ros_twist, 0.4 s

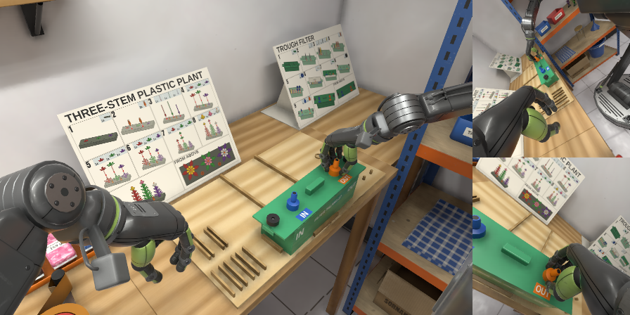R 410 -307 109, 1 0 -100, 100 0 1, 20, tips 9 30 123, 23 64 125, 4 66 125, -12 62 121, -27 63 110. L 389 183 201, -1 0 -100, -1 100 0, 20, tips 15 -30 124, 24 -64 126, 6 -65 126, -10 -40 66, -21 -39 60. Base. Camera 110 300 614, 59 -54 -60, -67 -74 0

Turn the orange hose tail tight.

right_twist: {linear: {x: -0.002, y: 0.001, z: 0.005}, angular: {x: 0.00, y: 0.00, z: 0.00}}
right_gripper: {position: 0.034}
right_thumb: {thumb_x: 0.005, thumb_y: -0.030, thumb_z: 0.004}
right_index: {index_x: -0.001, index_y: 0.022, index_z: 0.001}
right_middle: {middle_x: 0.000, middle_y: 0.017, middle_z: 0.001}
right_ring: {ring_x: 0.000, ring_y: 0.026, ring_z: 0.000}
right_little: {little_x: 0.000, little_y: 0.026, little_z: 0.000}
left_twist: {linear: {x: 0.000, y: 0.000, z: 0.000}, angular: {x: 0.00, y: 0.00, z: 0.00}}
left_gripper: {position: 0.020}
left_thumb: {thumb_x: 0.000, thumb_y: 0.000, thumb_z: 0.000}
left_index: {index_x: 0.000, index_y: 0.000, index_z: 0.000}
left_middle: {middle_x: 0.000, middle_y: 0.000, middle_z: 0.000}
left_ring: {ring_x: 0.000, ring_y: 0.000, ring_z: 0.000}
left_little: {little_x: 0.000, little_y: 0.000, little_z: 0.000}
cmd_vel: {linear: {x: 0.000, y: 0.000}, angular: {z: 0.000}}
